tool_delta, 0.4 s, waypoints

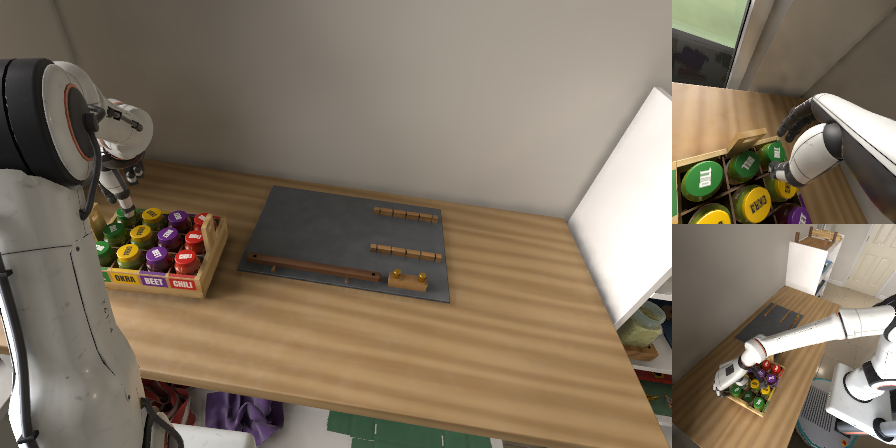R -463 622 720, -1 100 1, -66 -2 75, 51, tips 22 30 177, 34 102 178, 9 102 177, -14 57 94, -31 56 84. Base. Camera 743, 5 67 74, 100 -7 0

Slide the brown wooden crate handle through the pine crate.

R479473452500500507484t499508500i500490500m500491500r500500500l500500500 B500500500
